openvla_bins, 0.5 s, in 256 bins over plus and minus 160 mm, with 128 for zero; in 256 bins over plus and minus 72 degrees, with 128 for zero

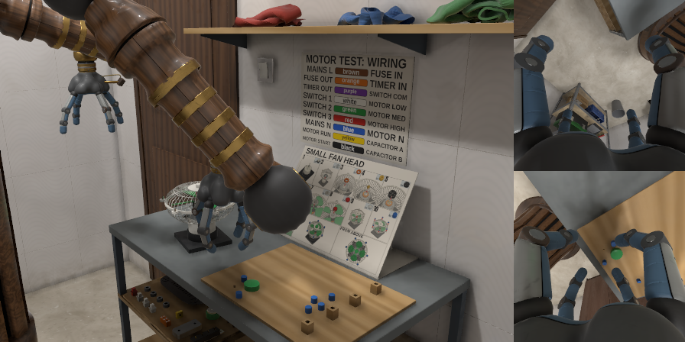R -80 171 1210, 1 96 29, 83 15 -54, 96, tips 0 -64 179, 52 0 179, 0 52 179, -51 0 179. L -569 -163 1661, 1 96 28, 77 17 -62, 195, tips 0 110 179, 110 0 179, 0 -110 179, -110 0 179. Base. Camera 634, -1 -96 -28

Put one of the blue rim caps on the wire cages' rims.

148 185 84 129 150 135 71 128 143 128 117 128 128 128 117 128 139 128 128 128 128 128 128 128 128 255 128 128 128 128 128 128 128 128 128 128 128 128 128 128 128
